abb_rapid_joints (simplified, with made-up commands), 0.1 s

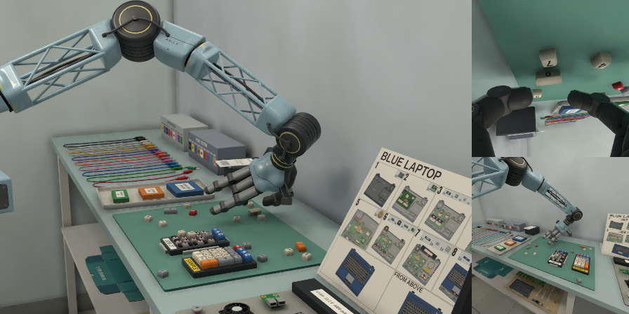R joints 9 62 -40 77 63 91 130, 751 -245 39, 1 64 -77, -97 18 14, 42, tips 0 -34 158, 30 122 159, 0 32 160, -30 125 157. Torso joints 437. Camera -206 -1581 561, 54 81 -24, 83 -56 -1
MoveAbsJ [9.1,62.1,-39.7,76.6,63.5,91.2,129.8], v10, fine, tool0;
g_MoveTo 42.2;
Set_thumb [0.0,-34.0,158.3];
Set_index [30.3,122.1,159.3];
Set_middle [0.0,31.6,160.5];
Set_ring [-30.3,124.5,157.0];
Set_torso [436.7];

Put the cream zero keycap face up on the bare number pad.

MoveAbsJ [11.2,63.8,-37.8,75.1,64.5,92.9,129.0], v100, fine, tool0;
g_MoveTo 42.1;
Set_thumb [0.0,-34.4,158.2];
Set_index [30.3,125.3,156.2];
Set_middle [0.0,31.6,160.4];
Set_ring [-30.3,124.2,157.4];
